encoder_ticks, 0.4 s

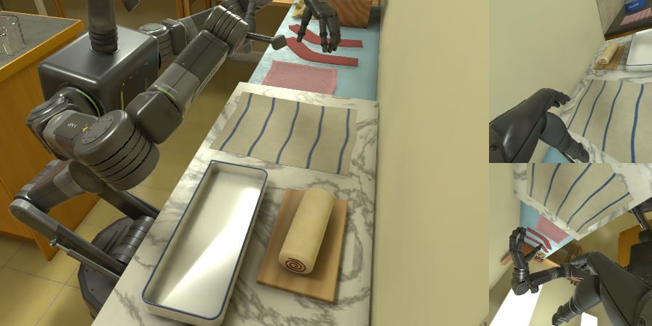R joints 122 31 -80 105 -38 41 -21, 394 121 1196, -5 97 26, -14 25 -96, 96, tips 15 -12 123, 21 106 124, 4 106 125, -13 107 122, -28 104 102. L joints 101 63 -54 86 107 -87 -9, 520 323 1068, -2 -20 -98, -77 63 -11, 96, tips 15 12 123, 21 -106 124, 4 -106 125, -13 -107 122, -28 -104 102. Torso joints 178. Base. Camera 644 -748 1528, -22 72 -65, 96 29 0
3439,2403,1137,3238,1620,2520,1809,96,15,-12,123,21,106,124,4,106,125,-13,107,122,-28,104,102,3201,2768,1432,3022,3268,1061,1947,96,15,12,123,21,-106,124,4,-106,125,-13,-107,122,-28,-104,102,178,0,0,2048

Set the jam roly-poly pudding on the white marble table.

3356,2505,1169,3260,1916,2221,2185,96,15,-12,123,21,106,124,4,106,125,-13,107,122,-28,104,102,3202,2768,1433,3022,3269,1060,1947,96,15,12,123,21,-106,124,4,-106,125,-13,-107,122,-28,-104,102,177,0,0,2048
